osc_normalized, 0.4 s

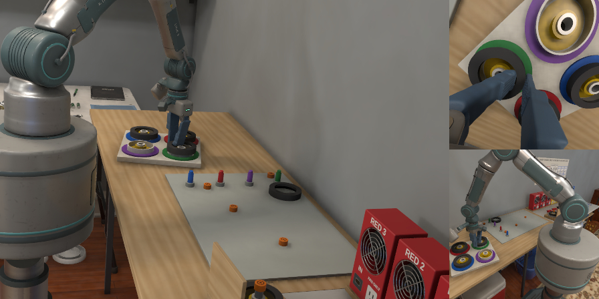R 450 372 49, 0 0 -100, -40 92 0, 16. Base. Camera 40 -1373 676, 30 89 -33, 95 -28 11

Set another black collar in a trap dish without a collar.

[-0.004, 0.005, -0.003, -0.004, -0.001, -0.002, 0.42, 0.000, 0.000, 0.000]
